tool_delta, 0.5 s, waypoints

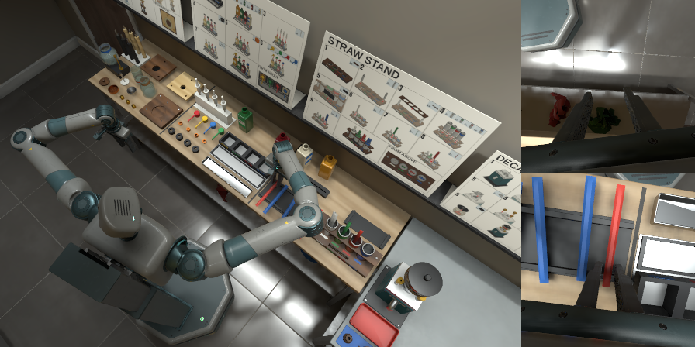R 49 1450 694, -9 99 -11, -77 1 64, 22. L -676 1404 873, 0 100 0, -88 0 47, 55. Base. Camera 1488, -1 89 46, 100 2 0

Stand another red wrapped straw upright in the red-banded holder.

R499500517499499500478 L500500500 B500500500
